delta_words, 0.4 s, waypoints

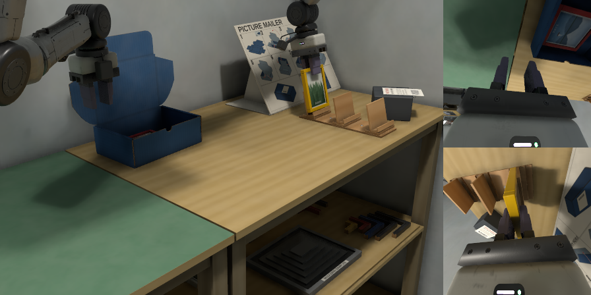R 268 347 1492, 18 97 -17, -68 25 69, 14. L -283 309 1079, 0 100 0, 67 0 74, 32. Base. Camera 488, -1 37 93, 100 2 0

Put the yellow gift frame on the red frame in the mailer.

R left 22 up 53 near 5 tipnear 2 cw 6 close 13 L away 1 B500500500
